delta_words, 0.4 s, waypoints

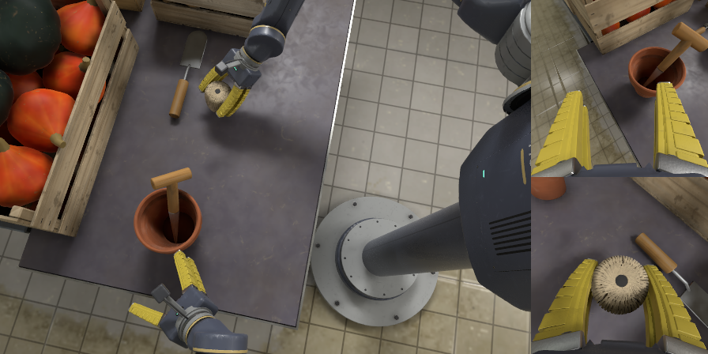R -139 1031 490, -61 67 -41, -56 -1 83, 68. L -215 871 9, -60 64 48, 63 0 78, 105. Camera 1808, 0 97 26, 100 0 0

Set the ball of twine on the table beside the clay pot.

R right 12 up 4 near 100 cw 7 close 8 L near 1 close 1
